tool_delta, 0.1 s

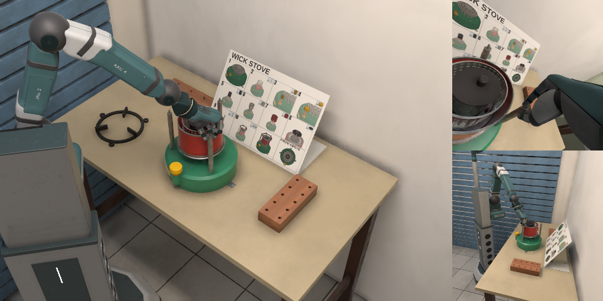R -51 1190 1277, 3 100 1, 98 -4 20, 3, tips 14 34 124, 16 59 126, 7 44 69. Base. Camera 1427, 0 70 71, 100 0 0

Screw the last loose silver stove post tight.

R500500500500500500499t502499500i500503500m500500500 B500500500
